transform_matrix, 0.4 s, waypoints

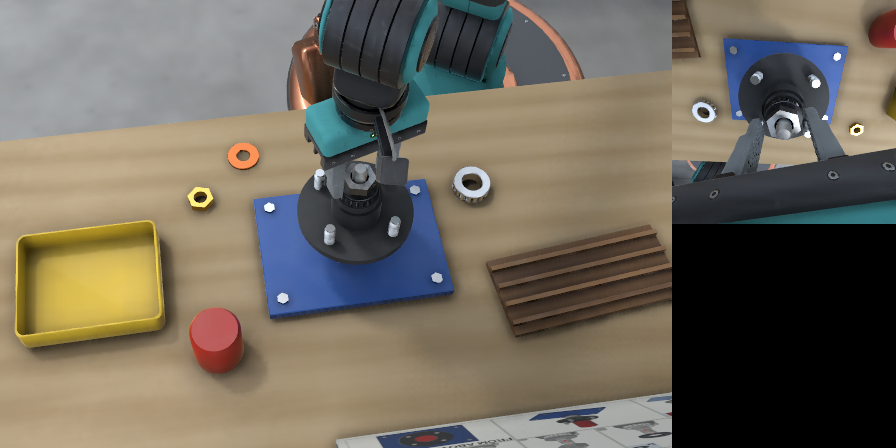R 545 -258 163, 0 0 -100, 34 -94 0, 47. Base. Camera 1027 -364 909, -49 9 -87, 10 99 4
matrix: 0.939 0.345 0.002 0.545 0.345 -0.939 -0.002 -0.258 0.001 0.002 -1.000 0.163; gripper: 0.047
base: 0.000 0.000 0.000

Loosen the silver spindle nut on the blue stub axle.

matrix: 0.939 0.343 0.001 0.545 0.343 -0.939 0.000 -0.258 0.001 0.001 -1.000 0.163; gripper: 0.007
